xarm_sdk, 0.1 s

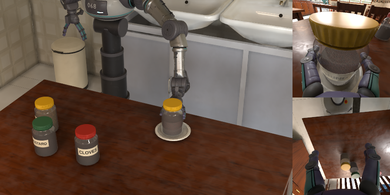R 325 19 299, 0 0 -100, 0 100 0, 83, tips 0 -50 96, 8 49 97, -8 49 97. L 387 486 76, 94 22 -26, 23 -97 0, 77, tips 0 43 97, 8 -45 97, -8 -45 97. Camera 1853 1108 1088, -77 -39 -51, -44 90 -2
right.set_servo_cartesian([325.4, 18.7, 299.4, -180.0, 0.1, -179.9])
right.set_gripper_position(850)
right.move_thumb(0.0, -49.8, 96.1)
right.move_index(7.6, 49.0, 96.9)
right.move_middle(-7.6, 49.0, 96.9)
left.set_servo_cartesian([387.5, 485.7, 75.7, -179.9, -75.2, 13.2])
left.set_gripper_position(787)
left.move_thumb(0.0, 43.2, 96.6)
left.move_index(7.6, -45.2, 97.0)
left.move_middle(-7.6, -45.1, 97.0)

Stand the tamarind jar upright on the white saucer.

left.set_servo_cartesian([385.5, 485.4, 76.3, -179.7, -74.9, 13.0])
left.set_gripper_position(664)
left.move_thumb(0.0, 44.2, 96.6)
left.move_index(7.6, -46.2, 97.0)
left.move_middle(-7.6, -46.1, 97.0)
